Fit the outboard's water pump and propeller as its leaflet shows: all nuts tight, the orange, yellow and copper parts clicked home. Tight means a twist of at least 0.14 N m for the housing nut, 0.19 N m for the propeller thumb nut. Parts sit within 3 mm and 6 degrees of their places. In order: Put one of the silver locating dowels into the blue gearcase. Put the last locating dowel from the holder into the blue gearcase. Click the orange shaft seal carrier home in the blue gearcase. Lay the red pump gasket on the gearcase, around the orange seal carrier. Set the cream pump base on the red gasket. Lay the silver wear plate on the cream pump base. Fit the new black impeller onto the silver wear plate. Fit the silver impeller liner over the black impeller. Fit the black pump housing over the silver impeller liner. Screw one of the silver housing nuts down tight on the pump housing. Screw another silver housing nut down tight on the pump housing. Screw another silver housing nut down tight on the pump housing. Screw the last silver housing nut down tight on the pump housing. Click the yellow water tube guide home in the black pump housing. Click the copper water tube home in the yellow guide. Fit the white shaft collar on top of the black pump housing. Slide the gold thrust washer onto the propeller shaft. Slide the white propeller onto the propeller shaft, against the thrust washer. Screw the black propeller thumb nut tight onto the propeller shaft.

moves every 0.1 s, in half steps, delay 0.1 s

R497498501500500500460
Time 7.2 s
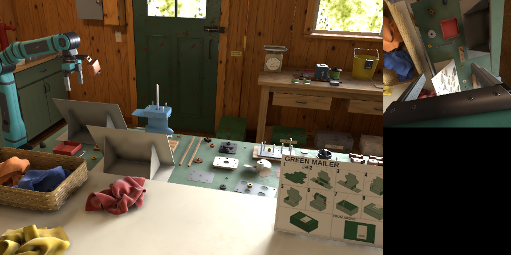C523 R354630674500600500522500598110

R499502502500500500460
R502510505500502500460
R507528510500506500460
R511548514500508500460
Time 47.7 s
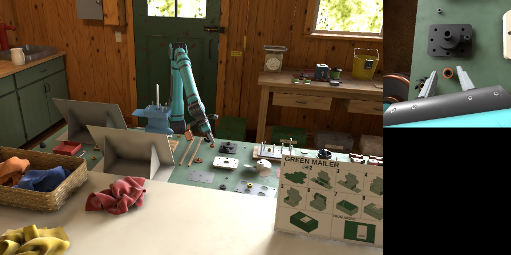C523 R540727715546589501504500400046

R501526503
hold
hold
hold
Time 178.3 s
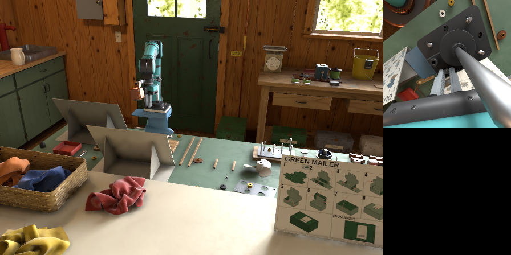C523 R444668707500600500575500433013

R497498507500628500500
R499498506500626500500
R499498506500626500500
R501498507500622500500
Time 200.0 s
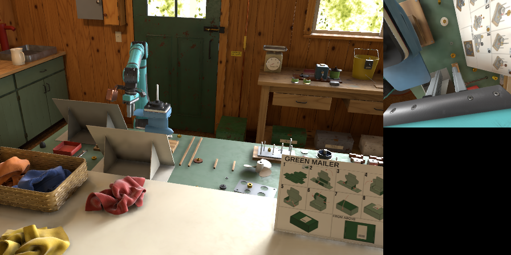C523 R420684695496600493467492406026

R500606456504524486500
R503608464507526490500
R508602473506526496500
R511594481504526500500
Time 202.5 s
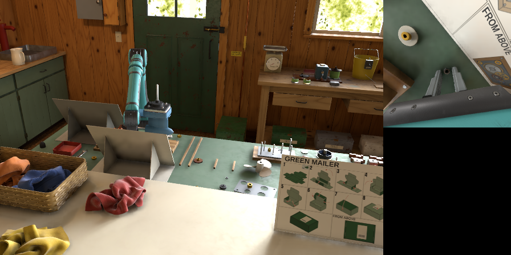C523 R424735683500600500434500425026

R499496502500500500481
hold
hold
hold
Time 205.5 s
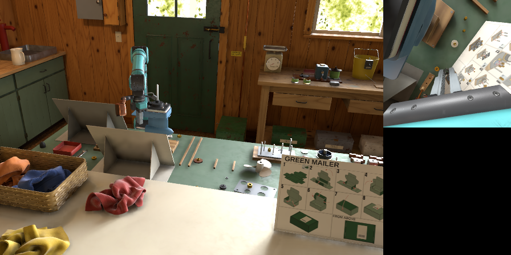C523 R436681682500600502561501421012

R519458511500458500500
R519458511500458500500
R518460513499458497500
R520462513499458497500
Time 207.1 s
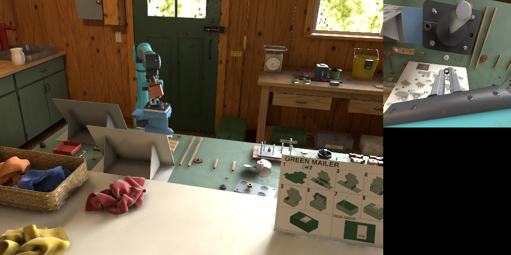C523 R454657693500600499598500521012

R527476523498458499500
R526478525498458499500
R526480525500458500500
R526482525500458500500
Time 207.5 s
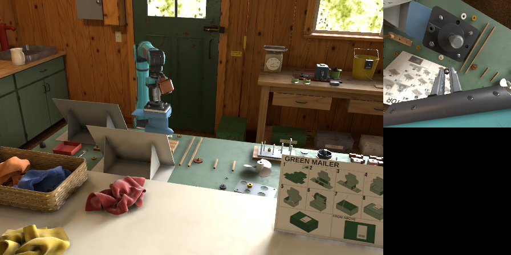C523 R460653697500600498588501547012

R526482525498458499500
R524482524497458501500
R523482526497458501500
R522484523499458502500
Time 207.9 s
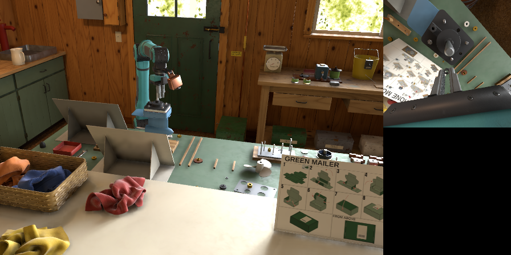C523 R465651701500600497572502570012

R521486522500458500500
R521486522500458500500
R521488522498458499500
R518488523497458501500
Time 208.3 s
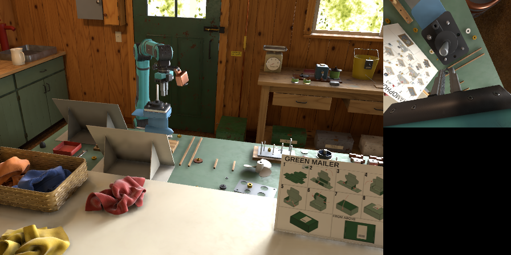C523 R469649705500600497550503587012

R516490523499458502500
R514490522499458502500
R513492519499458502500
R511492520500458500500
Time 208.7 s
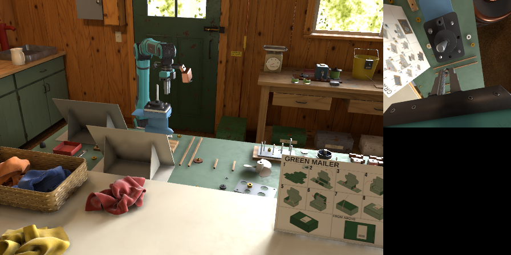C523 R472647708500600496524504597012

R511494520500456500500
R509496519499456502500
R509498519499458502500
R507500519501458503500
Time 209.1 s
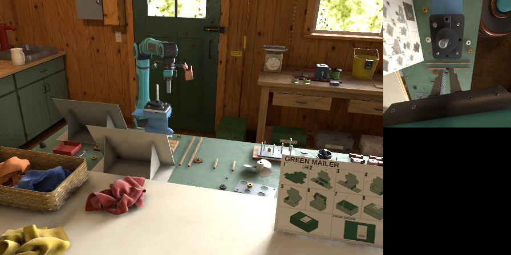C523 R474647711500600496496504600012

R504502520501458503500
R501502518501458503500
R499504517502458501500
R497506516502458501500
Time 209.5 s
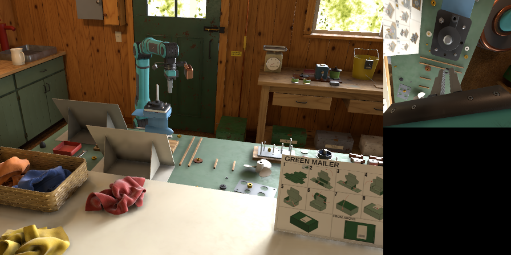C523 R475648714500600496468503595012

R495510515502458501500
R493510515501458503500
R492512514502458501500
R490514513502458501500
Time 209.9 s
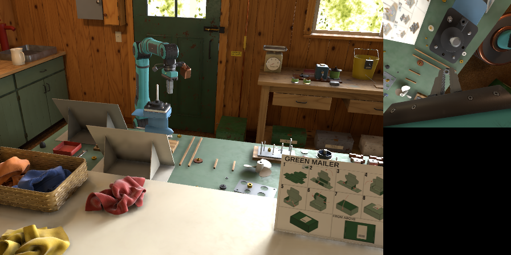C523 R475650717500600497443502582012

R485518513502458501500
R483520512502458501500
R482520510502462501500
R482518510502466501500
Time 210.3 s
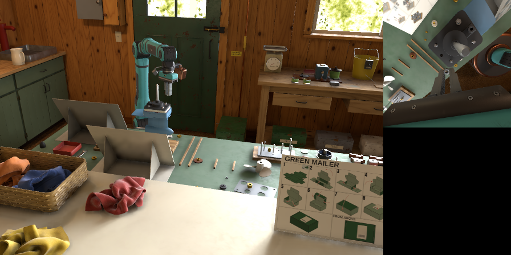C523 R472654718500600499423501564012

R485516509502470501500
R488514508502474501500
R489512506502480501500
R491508505500484500500
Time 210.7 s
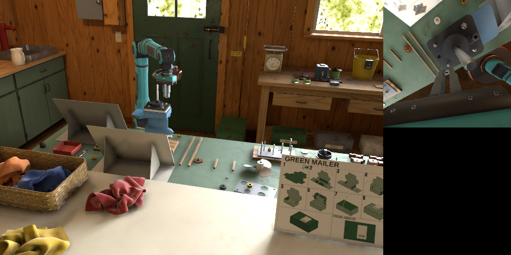C523 R470658719500600500413500549012

R493504506500490500500
R496504505500494500500
R498506504
R500506504
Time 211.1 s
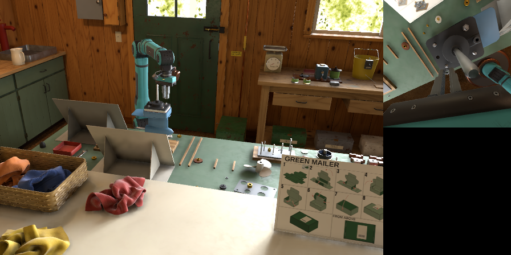C523 R469659720500600500411500545012

R500504504
hold
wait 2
R500500504
R500504504
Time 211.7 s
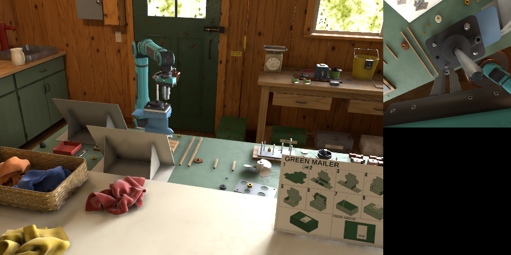C523 R469660720500600500411500545012

R502506505
R500504504
hold
R498498504
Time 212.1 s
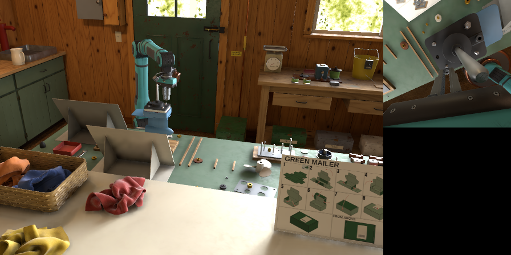C523 R470662720500600500411500545012

hold
hold
R498500504500496500500
R498502504500492500500
R498506504500486500500
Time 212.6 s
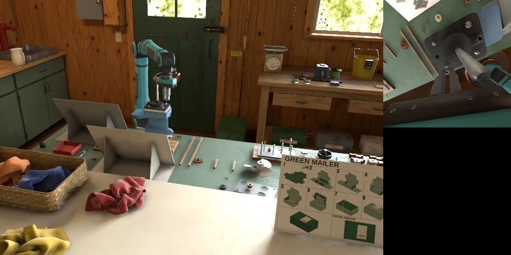C523 R470662721500600500410500543012

R499510502498480499500
R499512502498476499500
R498512504500476500500
R497512503500478500500
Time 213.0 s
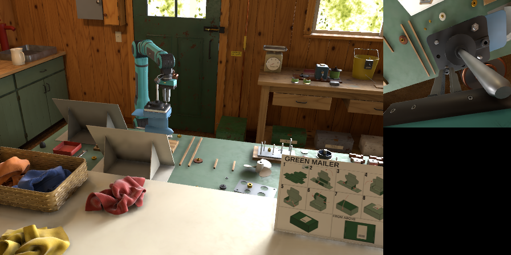C523 R470665721500600500405500530012

R497512501500480500500
R497510501500482500500
R498508504500486500500
R498504504500490500500
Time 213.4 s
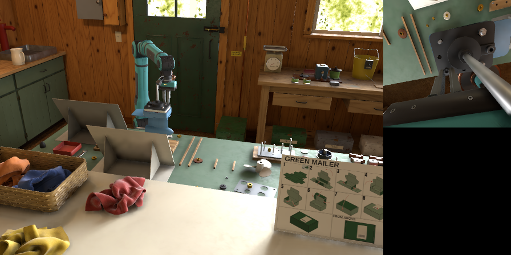C523 R469667720500600500402500518012

R498502504
R500502504500512500500
R500504504500534500500
R501504503500570500500
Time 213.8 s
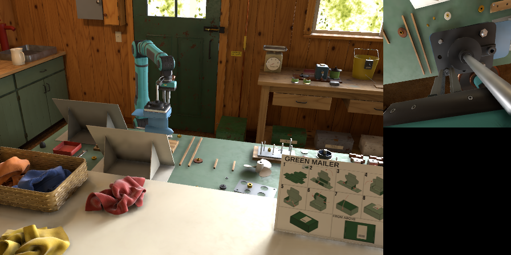C523 R469667720500600500403500524012

R501504503501602498500
R502502501501622498500
R502502501501628498500
R500502500500630500500
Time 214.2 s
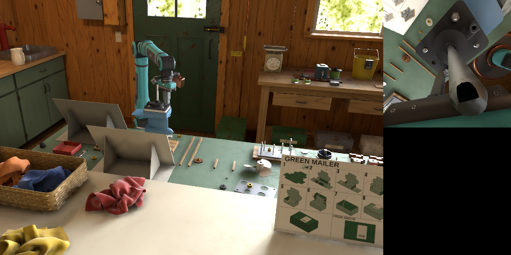C523 R470667720500600500443500582012

R500502500498630499500
R498502499498628499500
R498502499500624500500
R497502501500598500500
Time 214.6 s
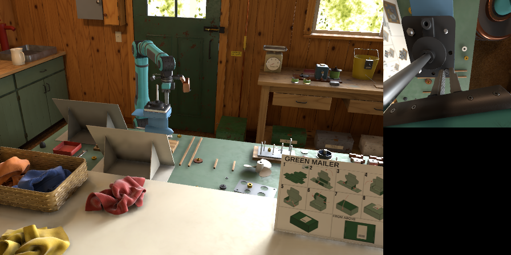C523 R470667719499600500522500598012

R497502501500566500500
R498502504498534499500
R498502504
hold
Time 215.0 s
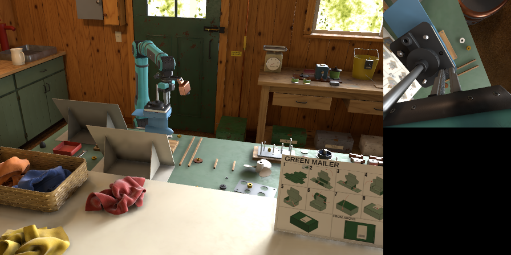C523 R470667719500600500550500587012

hold
R500500504500484500500
R500498504500462500510
R502496505500428500505
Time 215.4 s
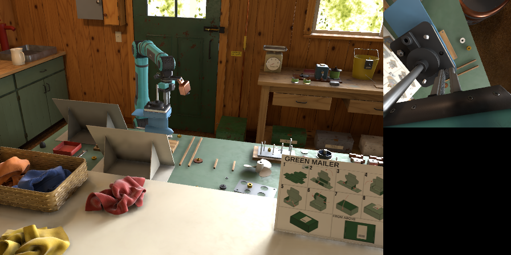C523 R470667719500600500541501591021

R501496507500398500500
R499496506500378500500
R497498507502372501500
R497498507502372501500
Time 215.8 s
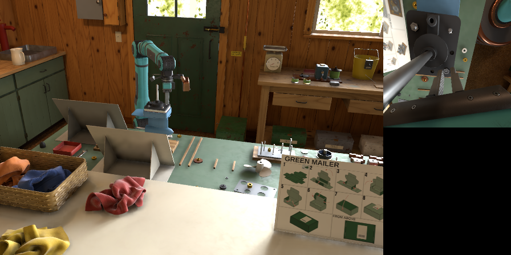C523 R470667720500600499470501595017

R495498506500374500500
R495496506500376500500
R496496505500380500500
R497496503500400500500
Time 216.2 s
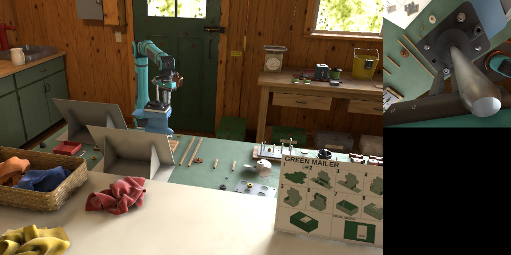C523 R470667721500600499410500543017

R497498503500430500500
R497498503500476500500
R499498502500518500490
R500498500500562500500
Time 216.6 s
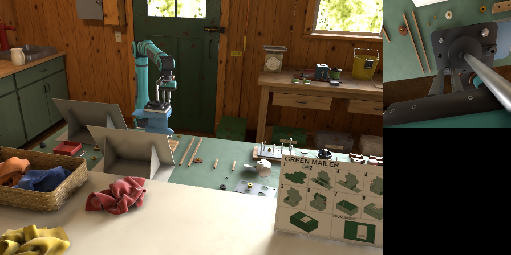C523 R470667721501600500402501520015

R502498501500596500500
R502498501500618500500
R503498499500626500500
R501498498500628500500
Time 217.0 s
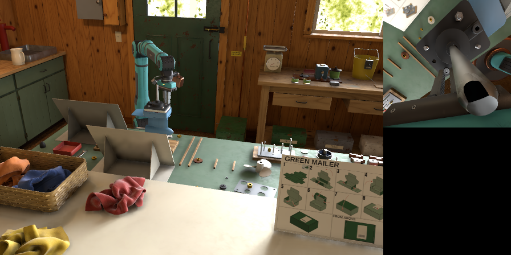C523 R470667720500600500438500578013

R498498499500628500500
R498498499500626500500
R496498498500626500500
R496498500500608500500
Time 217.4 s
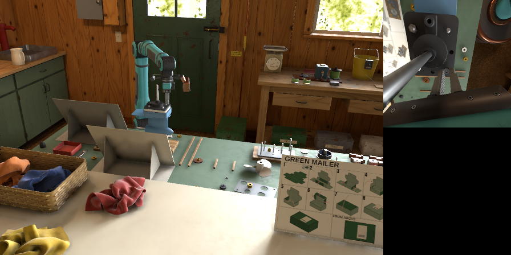C523 R471667719500600500516500599013

R497498501500584500500
R497498503500538500500
R498498505500492500510
R499498506500440500504
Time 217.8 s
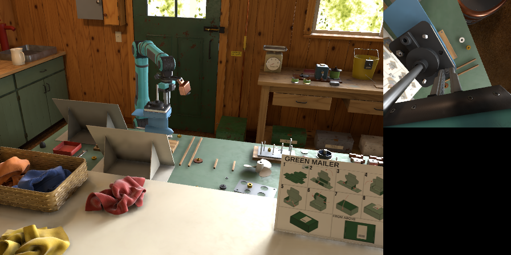C523 R470667719500600500546500589023

R499496506500402500500
R499496506500380500500
R497498507500374500500
R497498507500372500500
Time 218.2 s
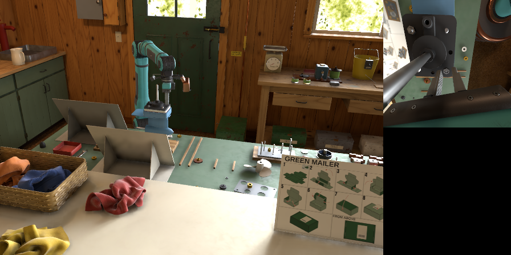C523 R470667720500600500478500598023

R497498507500372500500
R496496505500372500500
R496496505500374500500
R494498504500392500500
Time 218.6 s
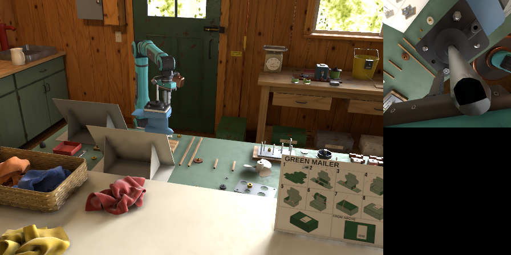C523 R470667721500600500413500549017

R496498505500416500500
R497498503500462500500
R499496502499508502490
R500498500499558502500
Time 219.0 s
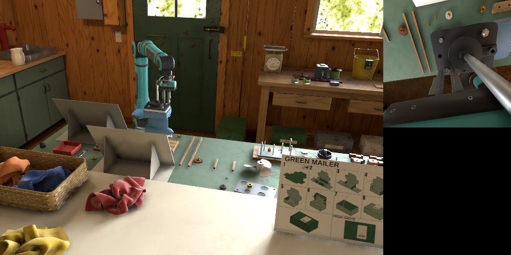C523 R470667721500600500402500519014

R502498501500594500500
R502498501500616500500
R503498499500626500500
R501498498500628500500
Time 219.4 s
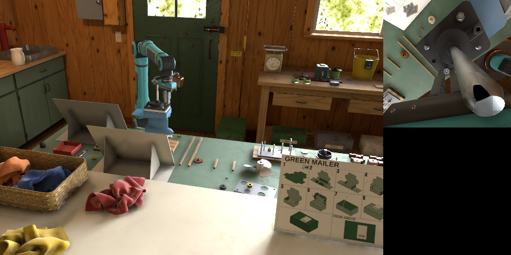C523 R470667720499600500436500577014

R501498498501628498500
R498498499498626499500
R496498498498626499500
R496498500500610500500
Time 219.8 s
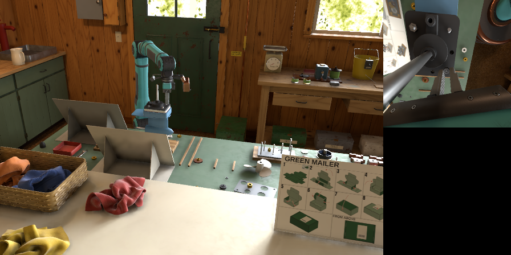C523 R471667719500600500514500599014

R496498500500588500500
R497498503500542500500
R498498505500498500510
R499498506500446500503
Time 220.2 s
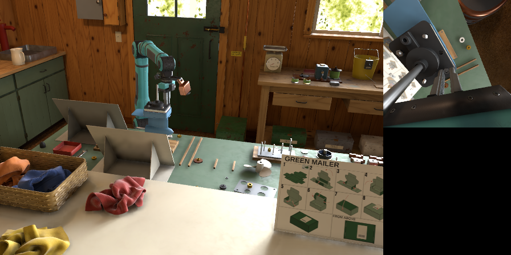C523 R470667719500600500547500588020

R499496508500406500500
R499496506500380500500
R499498506500372500500
R497498507500372500500
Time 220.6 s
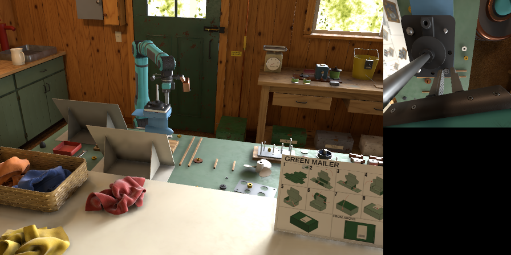C523 R470667720500600500480500598017

R495498506500372500500
R495496506500372500500
R496496505500374500500
R496498505500390500500
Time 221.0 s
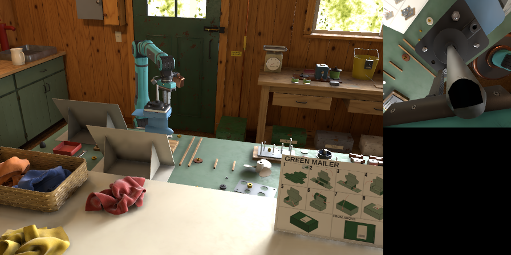C523 R470667721500600499414501551017

R497498503499414502500
R497498503499458502500
R499496502500502500490
R499498502500552500500
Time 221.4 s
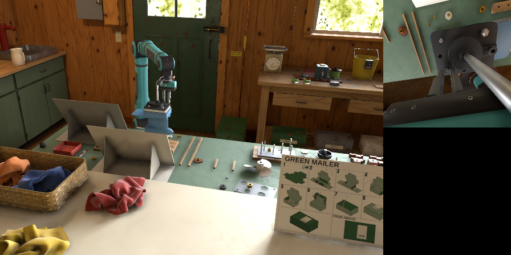C523 R470667721500600499402500518015

R502498501500592500500
R502498501500616500500
R503498499500624500500
R501498498500626500500
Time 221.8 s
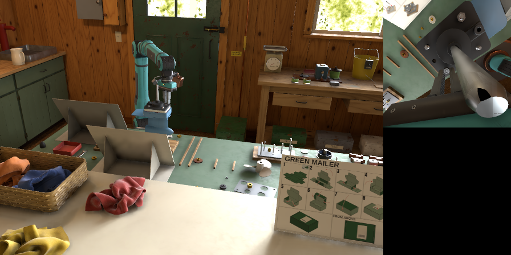C523 R470667720500600500434500576013

R500498500501628498500
R498498499498628499500
R496498498498628499500
R496498498500612500500
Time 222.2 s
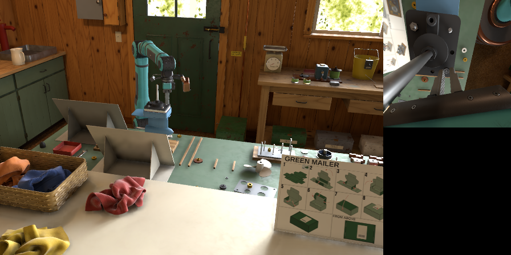C523 R471667719500600500512500599013

R496498500500590500500
R497498503500558500500
hold
hold
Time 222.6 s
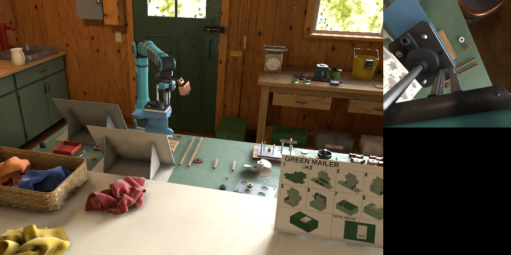C523 R470667719500600500553500585013

hold
R498498505500498500500
R498498505500484500500
R498498505500462500510
R499498508500426500504
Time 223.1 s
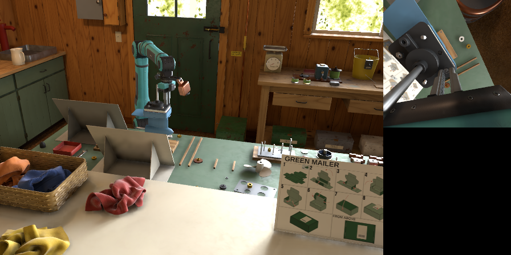C523 R470667719500600500549500587013

R499498508499396502500
R499498508499378502500
R499498506500372500500
R498496505502372501500
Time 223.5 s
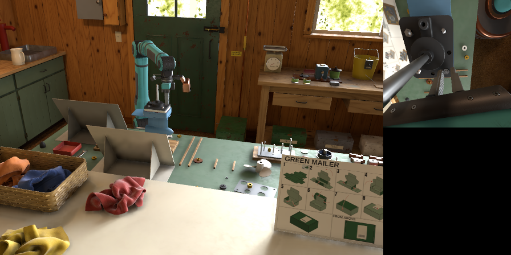C523 R470667720500600499484501599017

R496496505502372501500
R495498506500374500500
R495498506500380500500
R496496505500398500500
